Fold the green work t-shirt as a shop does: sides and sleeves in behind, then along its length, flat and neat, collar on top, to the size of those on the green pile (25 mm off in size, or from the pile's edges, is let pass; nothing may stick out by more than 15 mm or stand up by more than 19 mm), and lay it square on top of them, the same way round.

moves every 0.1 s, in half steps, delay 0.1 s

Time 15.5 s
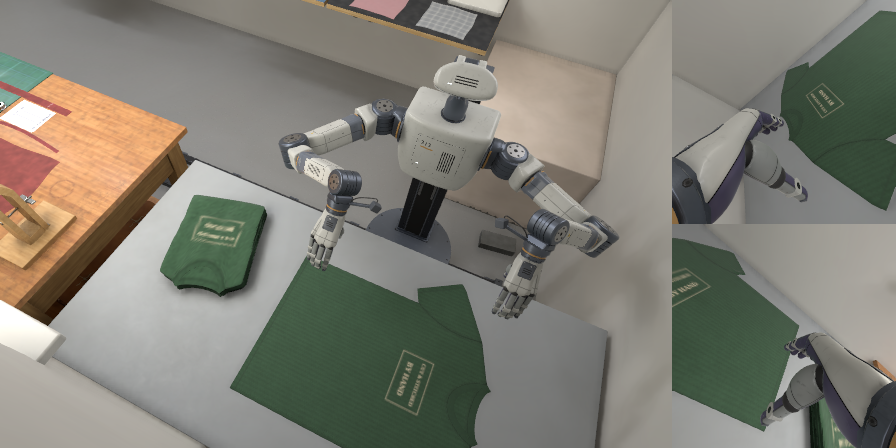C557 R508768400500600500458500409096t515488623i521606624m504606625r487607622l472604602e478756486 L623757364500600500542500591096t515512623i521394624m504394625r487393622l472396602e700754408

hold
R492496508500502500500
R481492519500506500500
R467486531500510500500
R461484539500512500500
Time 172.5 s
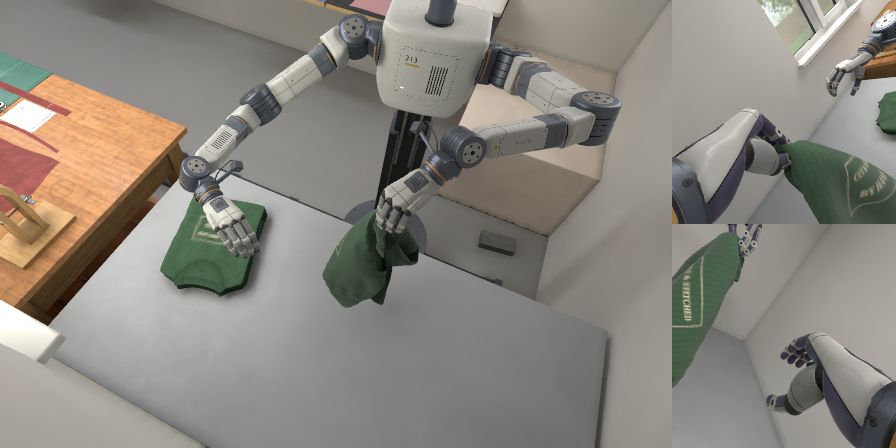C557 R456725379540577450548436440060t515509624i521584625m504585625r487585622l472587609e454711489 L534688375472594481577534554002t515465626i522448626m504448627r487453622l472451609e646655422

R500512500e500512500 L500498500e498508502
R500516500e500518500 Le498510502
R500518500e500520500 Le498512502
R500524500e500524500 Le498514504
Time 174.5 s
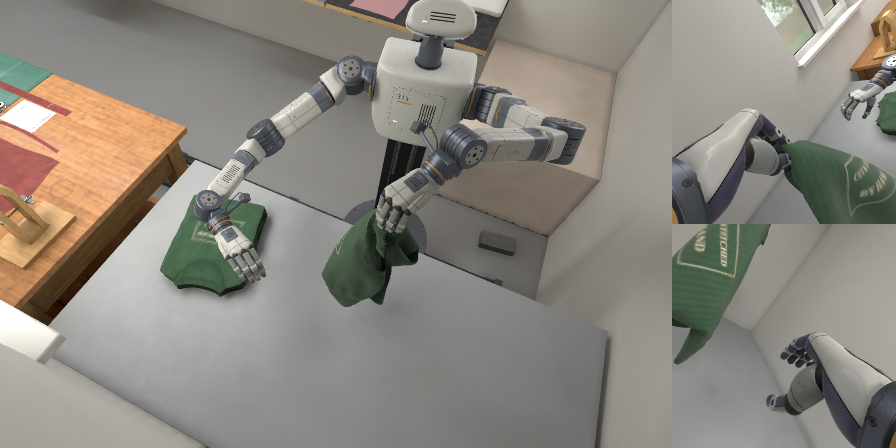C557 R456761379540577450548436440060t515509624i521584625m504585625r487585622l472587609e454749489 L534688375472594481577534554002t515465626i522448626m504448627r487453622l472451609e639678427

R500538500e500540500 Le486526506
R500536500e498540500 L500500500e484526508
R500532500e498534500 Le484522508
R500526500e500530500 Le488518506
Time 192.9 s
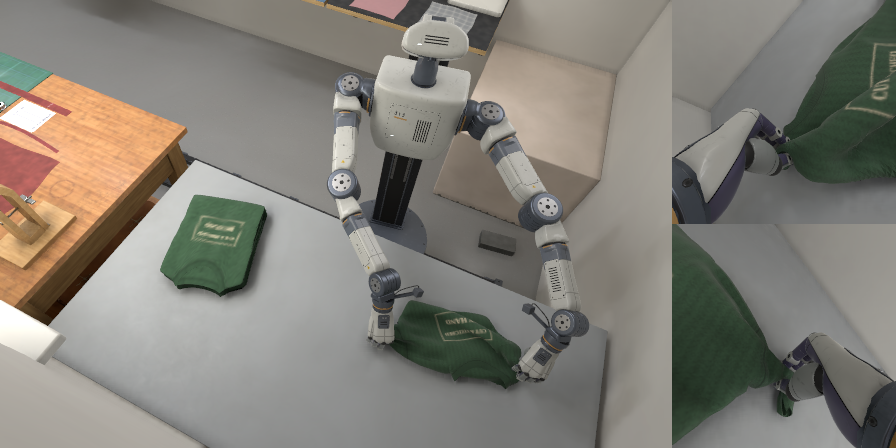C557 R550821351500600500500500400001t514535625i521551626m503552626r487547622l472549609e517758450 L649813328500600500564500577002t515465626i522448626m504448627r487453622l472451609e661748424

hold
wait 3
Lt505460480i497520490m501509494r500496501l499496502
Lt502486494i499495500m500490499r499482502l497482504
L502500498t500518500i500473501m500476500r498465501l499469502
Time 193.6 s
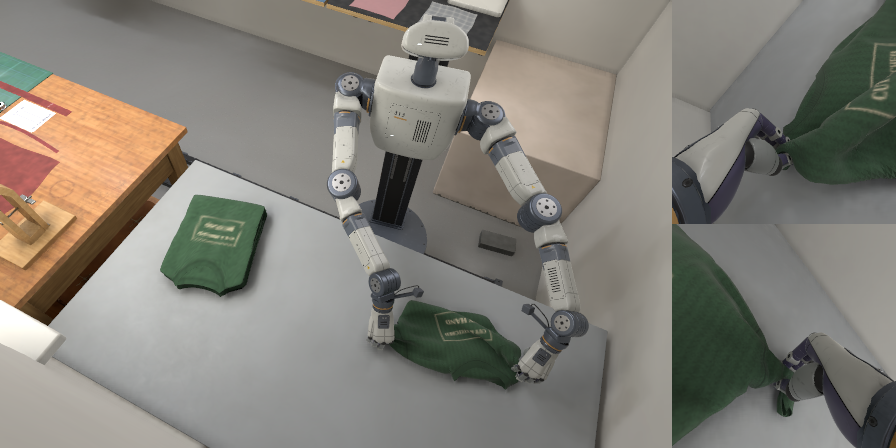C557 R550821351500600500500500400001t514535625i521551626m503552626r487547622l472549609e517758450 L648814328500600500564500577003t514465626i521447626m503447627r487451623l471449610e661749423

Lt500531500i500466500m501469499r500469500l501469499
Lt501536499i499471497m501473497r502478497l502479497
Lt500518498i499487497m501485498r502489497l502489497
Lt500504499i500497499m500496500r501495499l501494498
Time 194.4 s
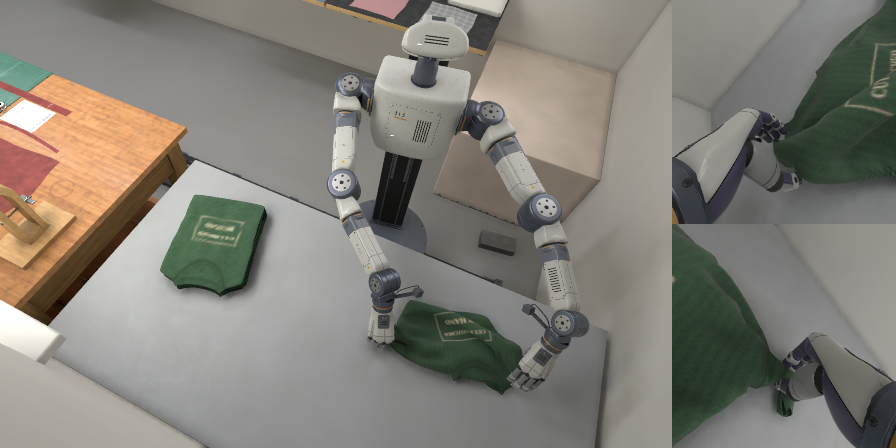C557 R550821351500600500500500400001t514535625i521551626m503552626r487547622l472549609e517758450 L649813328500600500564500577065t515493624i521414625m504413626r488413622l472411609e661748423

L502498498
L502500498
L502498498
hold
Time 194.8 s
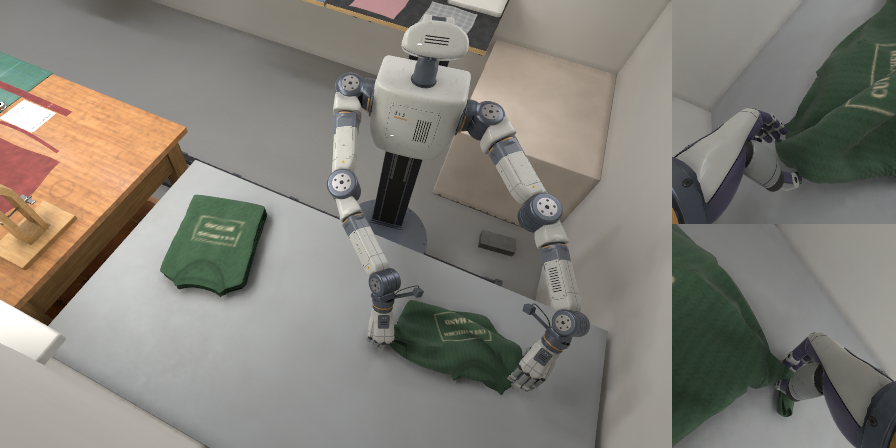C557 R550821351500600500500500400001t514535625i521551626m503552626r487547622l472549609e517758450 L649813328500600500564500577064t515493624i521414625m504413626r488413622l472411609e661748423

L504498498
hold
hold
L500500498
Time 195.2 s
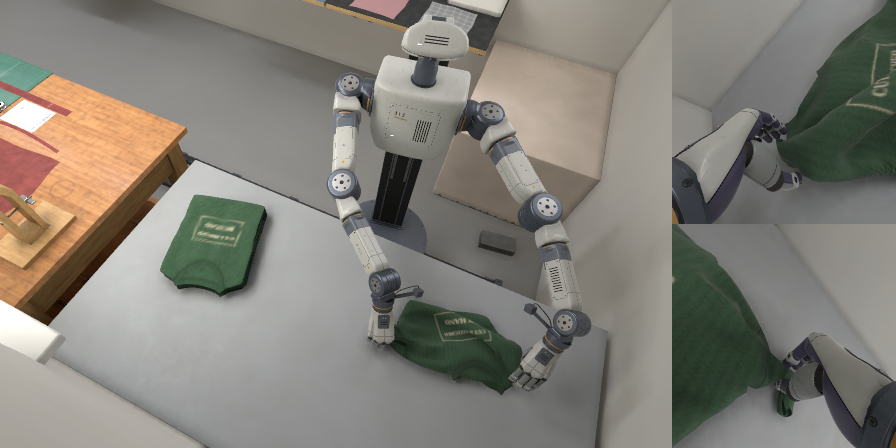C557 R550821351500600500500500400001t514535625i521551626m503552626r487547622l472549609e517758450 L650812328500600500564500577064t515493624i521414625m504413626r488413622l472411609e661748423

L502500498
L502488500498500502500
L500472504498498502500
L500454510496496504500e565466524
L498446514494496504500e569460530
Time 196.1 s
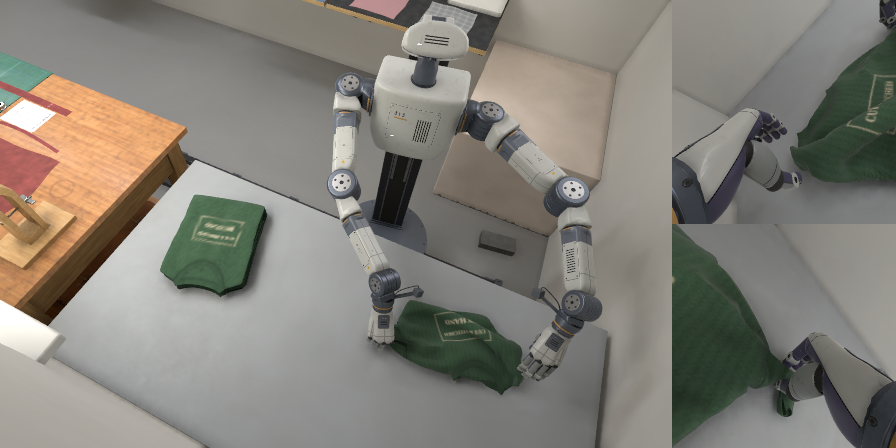C557 R550821351500600500500500400001t514535625i521551626m503552626r487547622l472549609e517758450 L649793332495600492561509579064t515493624i521414625m504413626r488413622l472411609e680737433

L498430516494494508500
L498434514494494506500
L500442512494496504500
L498450510494498504500
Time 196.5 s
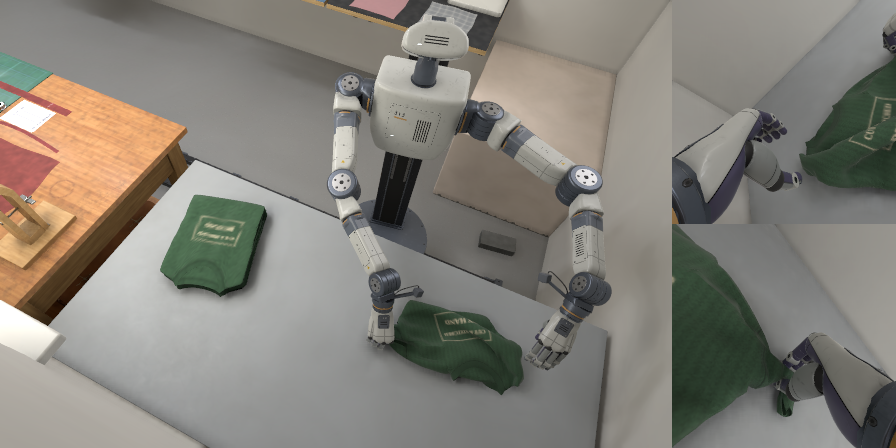C557 R550821351500600500500500400001t514535625i521551626m503552626r487547622l472549609e517758450 L649779335492599487557515581064t515493624i521414625m504413626r488413622l472411609e687732438

L498468508
L498486502
hold
hold
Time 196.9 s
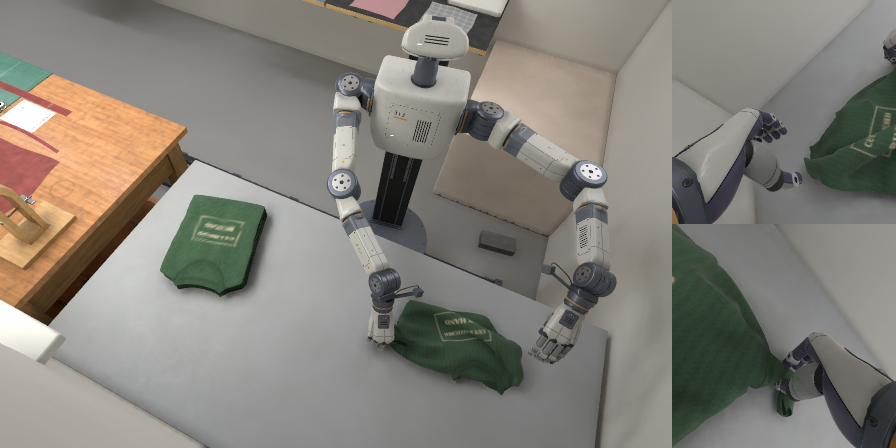C557 R550821351500600500500500400001t514535625i521551626m503552626r487547622l472549609e517758450 L649774336490599486557517581064t515493624i521414625m504413626r488413622l472411609e689731440

hold
R498488500498500500500
R496474500
R496458500496502500500
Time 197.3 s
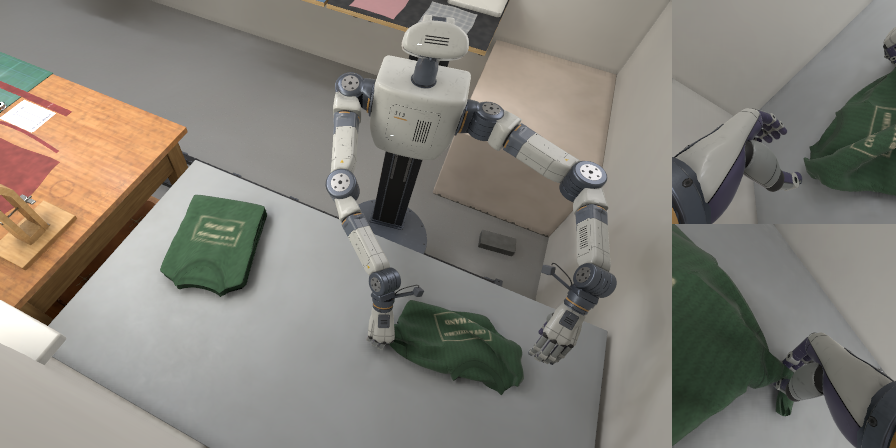C557 R550819351500600499500499400002t514535625i521551626m503552626r487547622l472549609e515757450 L649775336490599486557517581064t515493624i521414625m504413626r488413622l472411609e689731440

R500450502494502500500
R502444502494502500500e468474499
R502440502494502500500e468462497
R500436500494502500500e472458495
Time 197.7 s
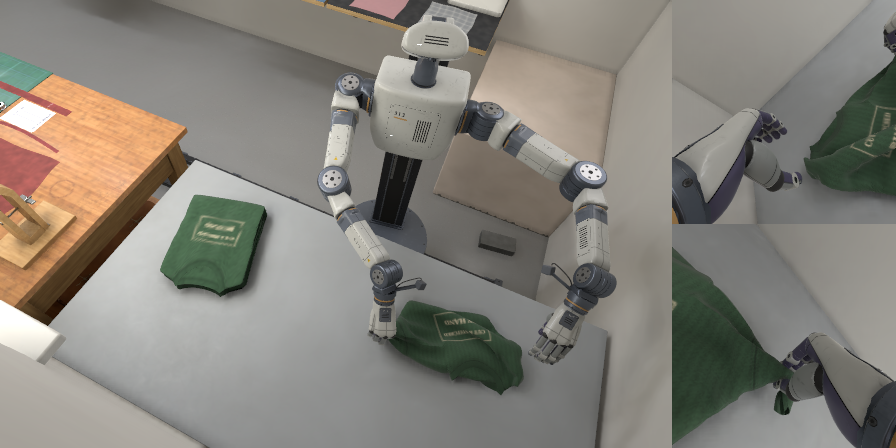C557 R550808351499600494498494400002t514535625i521551626m503552626r487547622l472549609e508752450 L649775336490599486557517581064t515493624i521414625m504413626r488413622l472411609e689731440

R500432502494502500500
R502428502492500500500
R502424504492500500500
R500424504492502500500
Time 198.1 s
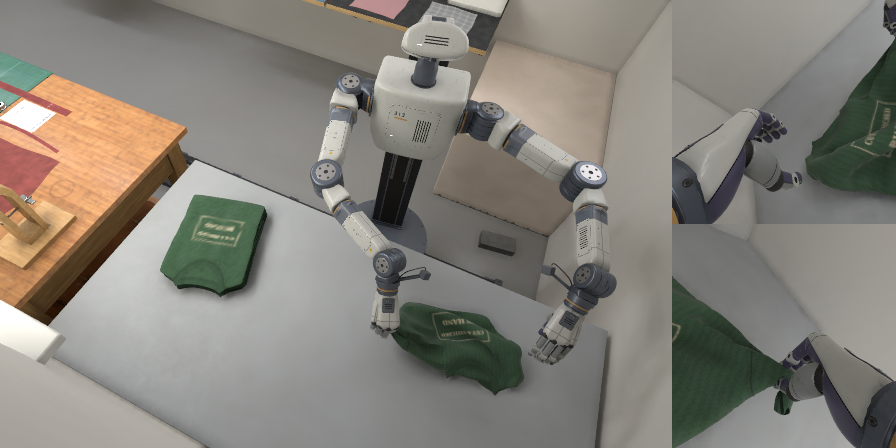C557 R550793352499599489498489401002t514535625i521551626m503552626r487547622l472549609e503746450 L649775336490599486557517581064t515493624i521414625m504413626r488413622l472411609e689731440

R500420504492502498500
R502418504492502500500e484462500
R502416504492502500500e486458500
R500416504490502500500e486458500
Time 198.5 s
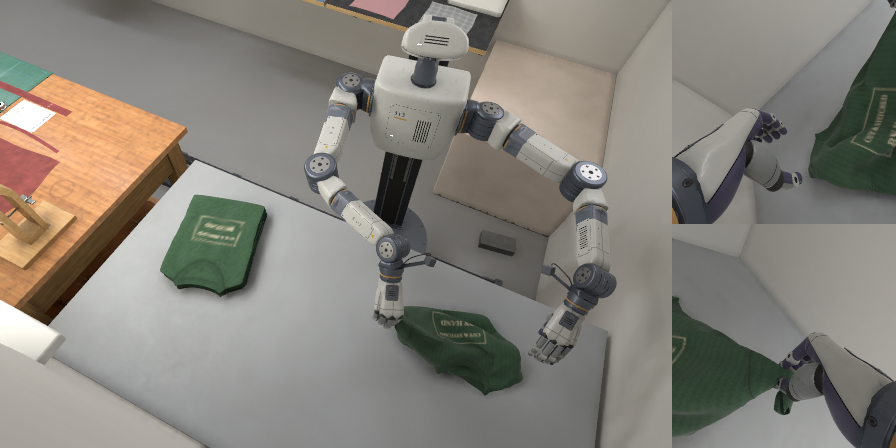C557 R551777352499599483496483402001t514535625i521551626m503552626r487547622l472549609e499738450 L649775336490599486557517581064t515493624i521414625m504413626r488413622l472411609e689731440

R500416506490502500500e488460500
R502414506490502500500e488458504
R500416506492502500500
R500416506492502500500
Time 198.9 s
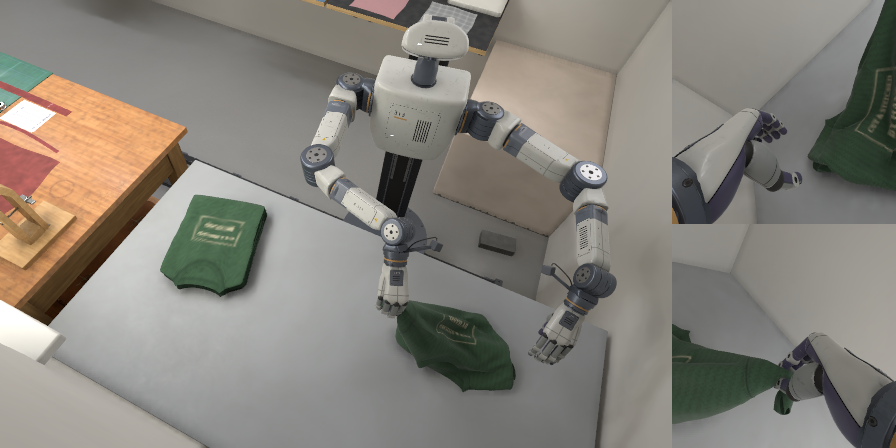C557 R551759353498597476495476403001t514535625i521551626m503552626r487548622l472549609e497730450 L649775336490599486557517581064t515493624i521414625m504413626r488413622l472411609e689731440

R502418506492500500500
R500416506490502500500
R498420506490502500500
R500422508492502500500e500458506
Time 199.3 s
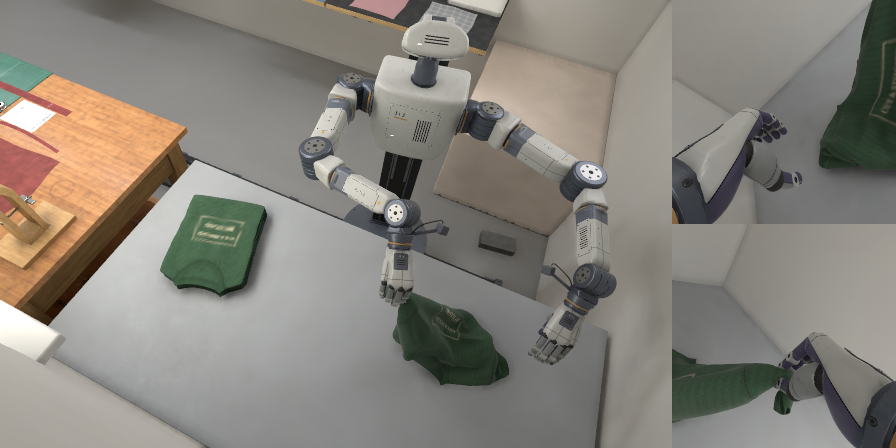C557 R551742354498595470494470405001t514535625i521552626m503552626r487548622l472549609e496723451 L649775336490599486557517581064t515493624i521414625m504413626r488413622l472411609e689731440

R500424508492502500500
R500426506492502500500
R500428506492500500500
R498434506492500500500
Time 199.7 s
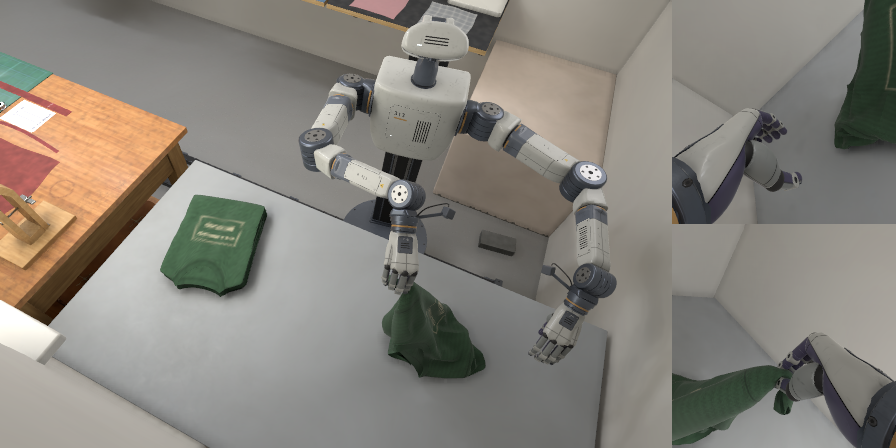C557 R551727355497593465493464407001t514535625i521552626m503552626r487548622l472549609e497715452 L649775336490599486557517581064t515493624i521414625m504413626r488413622l472411609e689731440

R498438506492502500500
R498444506494502500500
R500446506494502500500
R500452504e504472508
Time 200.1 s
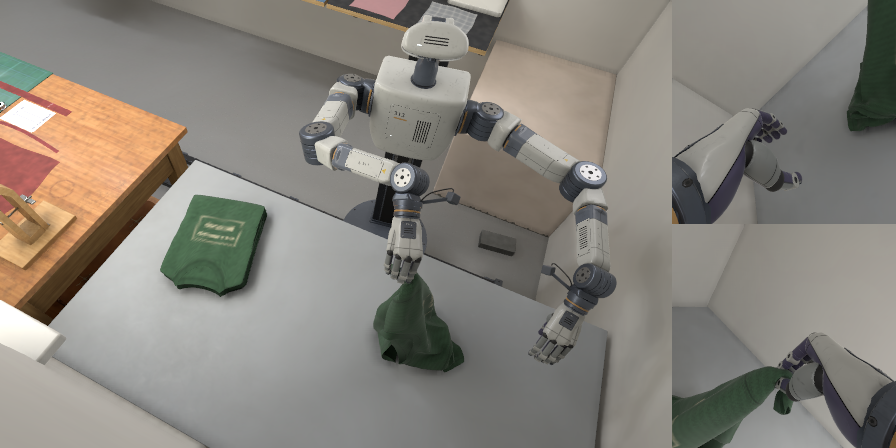C557 R550715356497592460492460409001t514536625i521552626m503552626r487548622l472549609e498710453 L649775336490599486557517581064t515493624i521414625m504413626r488413622l472411609e689731440

R498458504496500500500
R498476502
hold
R500500500
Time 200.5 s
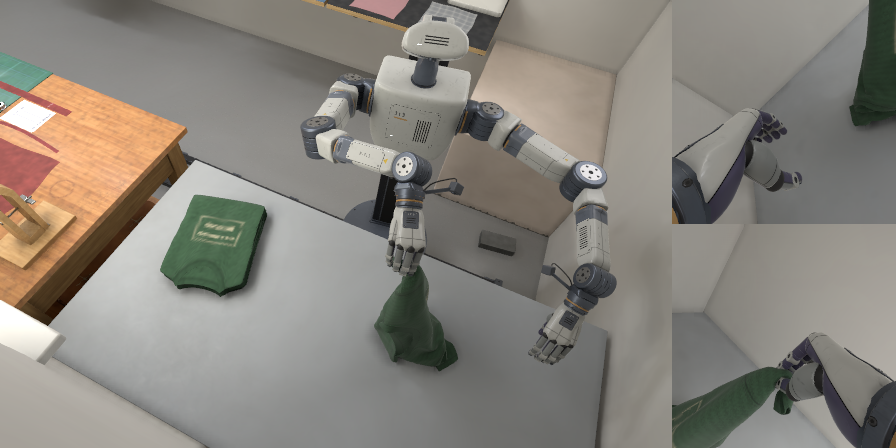C557 R550710357496591459492458409001t514536625i521552626m503552626r487548622l472549609e498707454 L649775336490599486557517581064t515493624i521414625m504413626r488413622l472411609e689731440

hold
hold
hold
hold
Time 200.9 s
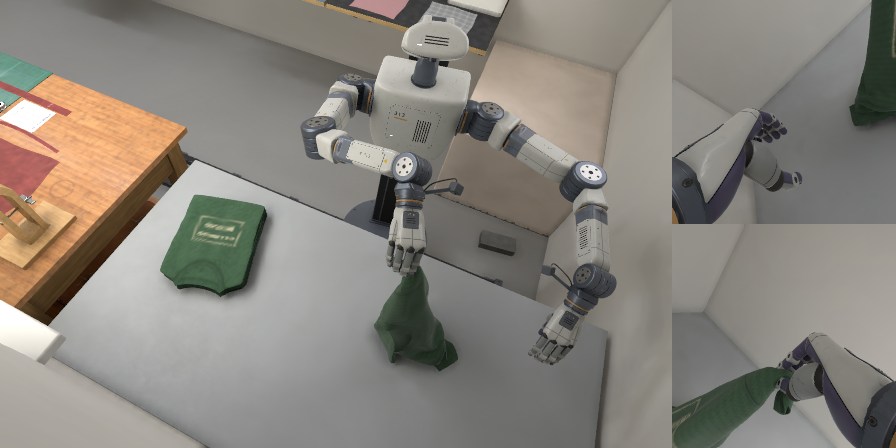C557 R550710357497591459492458409001t514536625i521552626m503552626r487548622l472549609e498707454 L649775336490599486557517581064t515493624i521414625m504413626r488413622l472411609e689731440

R500498500 L500496500
R500490500e500490500 L500490500e502490502
R500480500e500478500 L500480500e502480502
R500468502e500468500 L500470502e502470502
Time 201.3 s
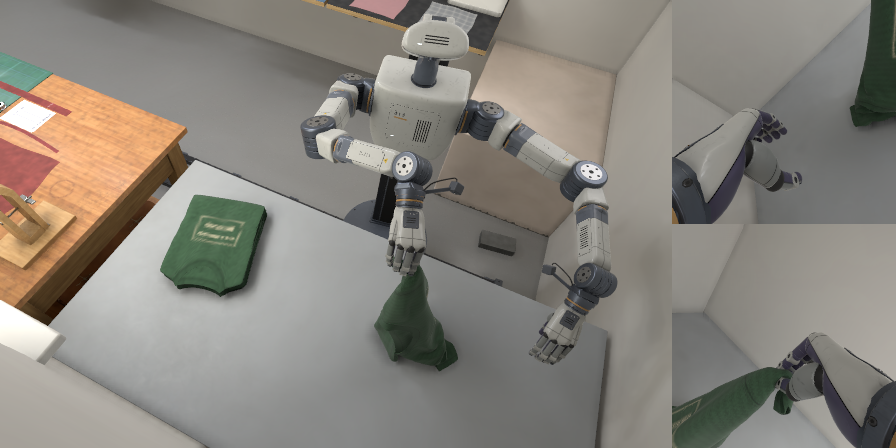C557 R550708357497591459492458409001t514536625i521552626m503552626r487548622l472549609e498705454 L649773336490599486557517581064t515493624i521414625m504413626r488413622l472411609e689729440

R500462502e500462500 L500462502e502464502
R500452500e502456500 L500454500e500456500
R500446500e504452500 L500448500e500452500
R500448500e502452500 L500448500e500454500
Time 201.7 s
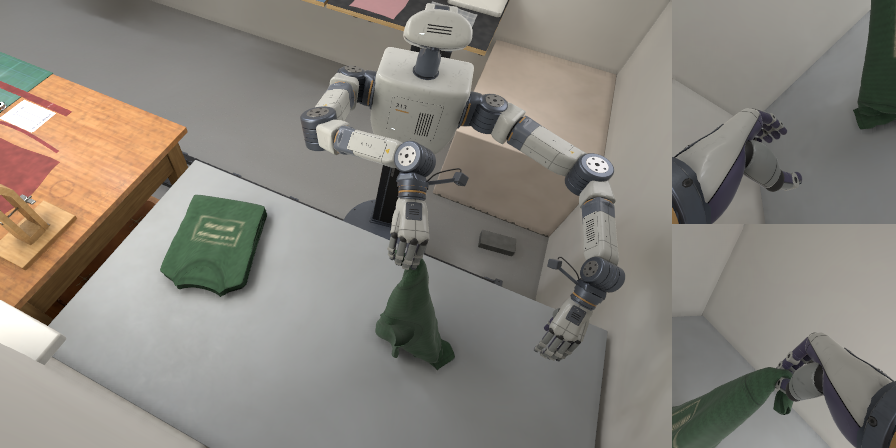C557 R550699357497591459492458409001t514536625i521552626m503552626r487548622l472549609e499696454 L649764336490599486557517581064t515493624i521414625m504413626r488413622l472411609e689721440

R500450502e500452500 L500450500e502454502
R500452502e500452500 L500452500e500454500
R500452500e500452500 L500454500e500452500
R500452500e500452500 L500454500e500452502
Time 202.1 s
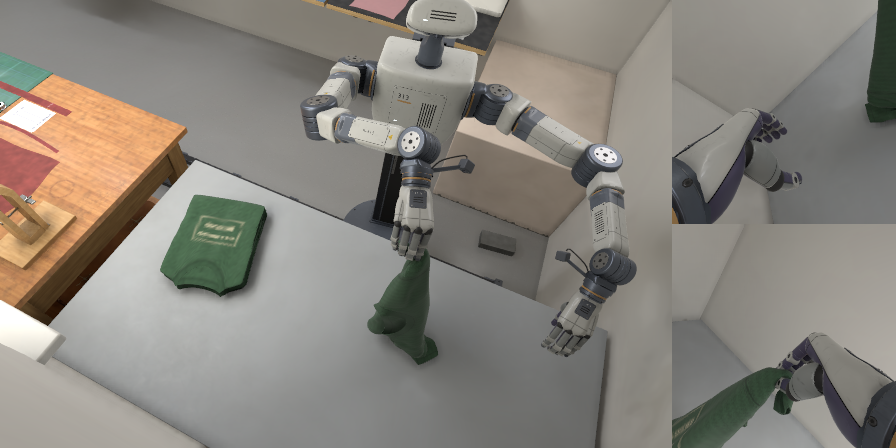C557 R550688357497591459492458409001t514536625i521552626m503552626r487548622l472549609e499686454 L649753336490599486557517581064t515493624i521414625m504413626r488413622l472411609e689711440

R500454500e500454500 L500454500e502454502
R500452500e500454500 L500452500e502454502
R500450500e500452500 L500452500e502454502
R500450502e500452500 L500452500e502452502
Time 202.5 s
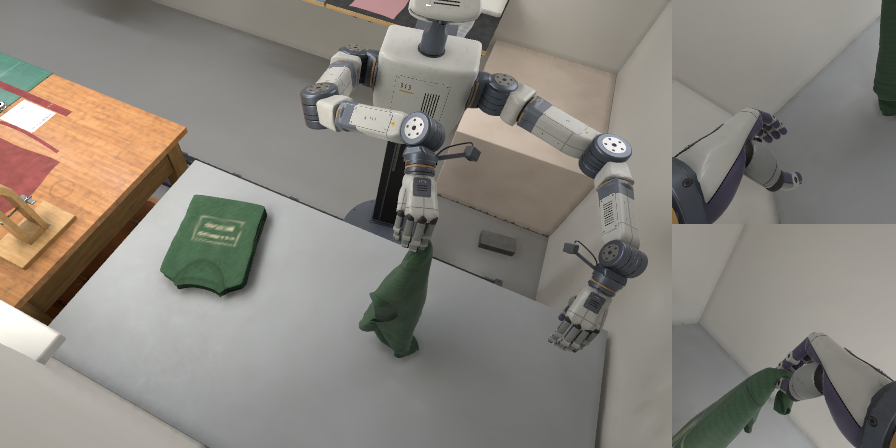C557 R550679357497591459492458409001t514536625i521552626m503552626r487548622l472549609e499677454 L649744336490599486557517581064t515493624i521414625m504413626r488413622l472411609e689701440

R500456502e498454500 L500456500e502454502
R500456500e498454500 L500456500e502454502
R500450500e502450500 L500450500e500452502
R500452500e502454500 L500454500e502454502
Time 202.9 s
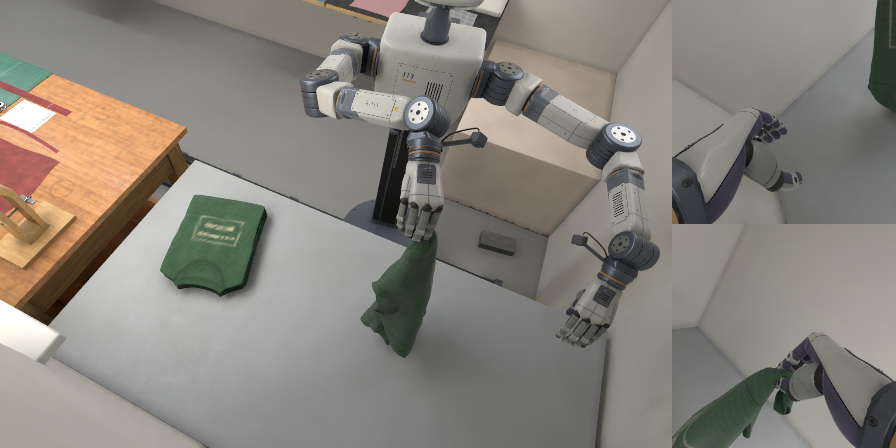C557 R550669357497591459492458409001t514536625i521552626m503552626r487548622l472549609e499667454 L649734336490599486557517581064t515493624i521414625m504413626r488413622l472411609e689692440

R500454502e500456500 L500456500e502456502
R500456500e500456500 L500456500e502456502
R500456500e500456500 L500456500e502456502
R500456500e500456500 L500456500e502456502
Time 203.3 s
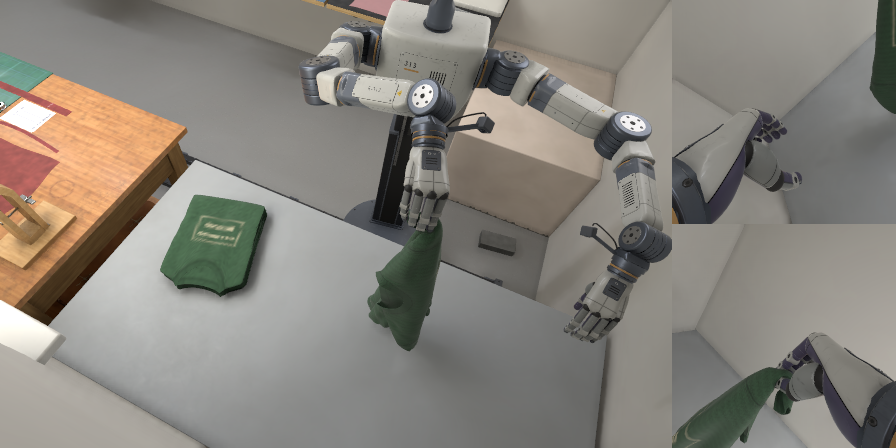C557 R550660357497591459492458409001t514536625i521552626m503552626r487548622l472549609e499658454 L649725336490599486557517581064t515493624i521414625m504413626r488413622l472411609e689683440

R500454502e500456500 L500456500e502456502
R500456502e500458500 L500458500e502458502
R500456500e500458500 L500458500e502458502
R500456500e500456500 L500456500e502456502
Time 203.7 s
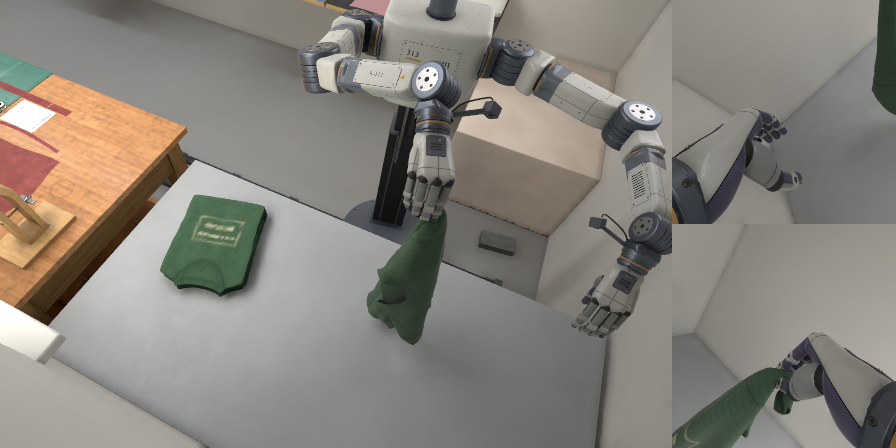C557 R550651357496591459492458409001t514536625i521552626m503552626r487548622l472549609e499649454 L649716336490599486557517581064t515493624i521414625m504413626r488413622l472411609e689674440

R500460500e498458500 L500460500e502458502
R500466500e496460500 L500466500e502458502
R500474500e496468500 L500476500e502466502
R500486500 L500486500e500480502
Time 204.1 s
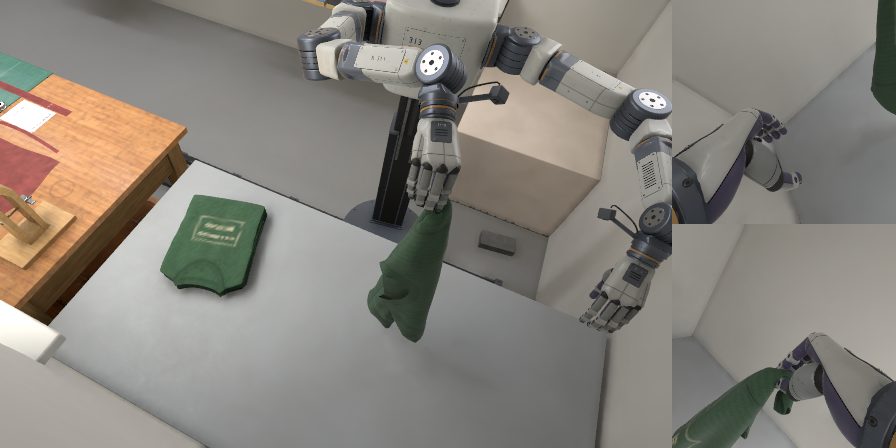C557 R550644357496591458492458409001t514536625i521552626m503552626r487548622l472549609e498641454 L649709336490599486557517581064t515493624i521414625m504413626r488413622l472411609e689665440

hold
R500498500 L500498500
hold
hold
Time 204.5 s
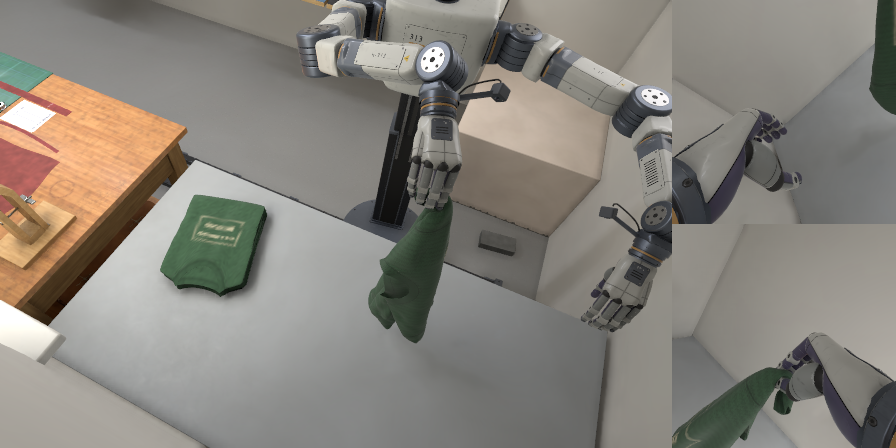C557 R550644357496591459492458409001t514536625i521552626m503552626r487548622l472549609e498641454 L649709336490599486557517581064t515493624i521414625m504413626r488413622l472411609e689665440

hold
hold
hold
hold
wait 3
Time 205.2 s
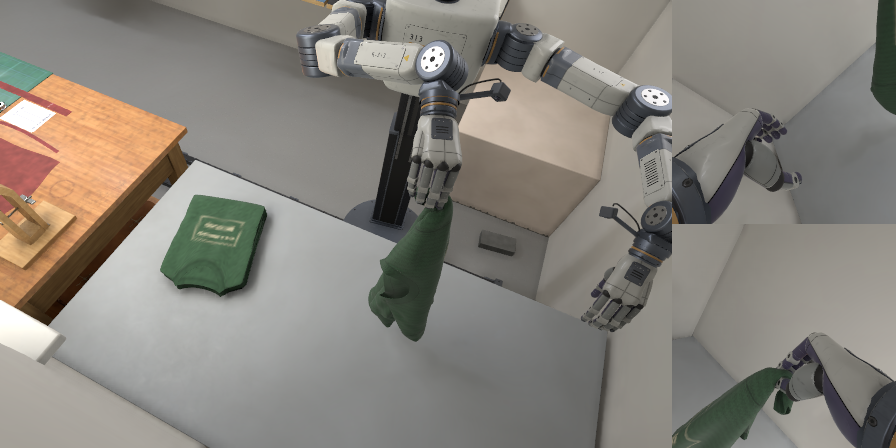C557 R550644357497591459492458409001t514536625i521552626m503552626r487548622l472549609e498641454 L649709336490599486557517581064t515493624i521414625m504413626r488413622l472411609e689665440

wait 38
R490510506
R480520511
R470528513502500500500
R468528513
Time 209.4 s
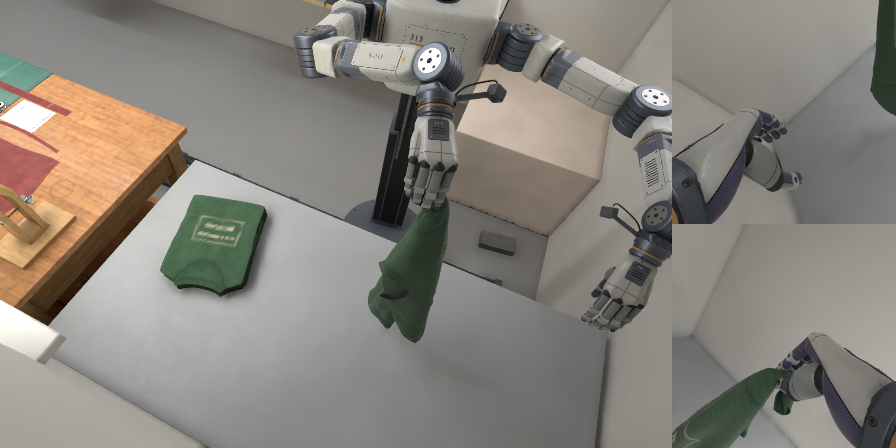C557 R548646358496591459492458409001t514536625i521552626m503552626r487548622l473549609e494643455 L649709336490599486557517581064t515493624i521414625m504413626r488413622l472411609e689665440

R466532515504500500500
R466536517
R465538519504500498500
R465540519504500498500
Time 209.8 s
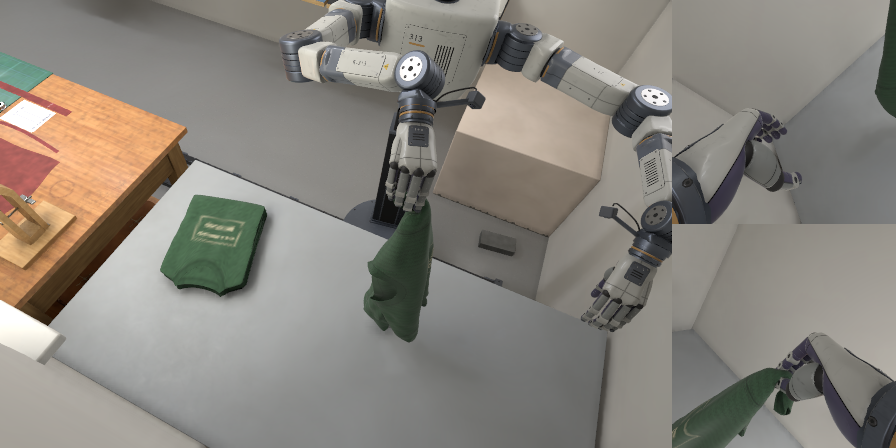C557 R541653361496592460492460409001t514536625i521552626m503552626r487548622l472549609e485648457 L649709336490599486557517581064t515493624i521414625m504413626r488413622l472411609e689665440

R461542519504500500500
R459546519504500500500e457522519
R457550519504500500500e455522523
R457552519504500500500
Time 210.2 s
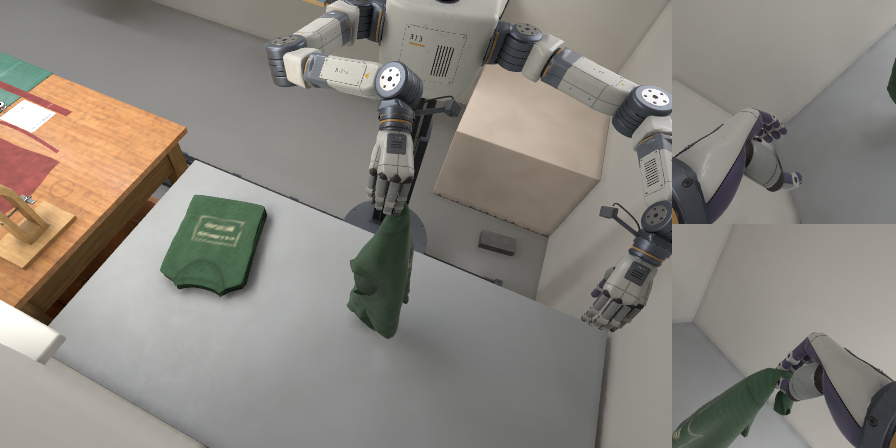C557 R533662365497593463492462408001t514536625i521552626m503552626r487548622l472549609e476653461 L649709336490599486557517581064t515493624i521414625m504413626r488413622l472411609e689665440

R457554521504500500500
R457552521504500500500
R455554521506500500500
R453556521
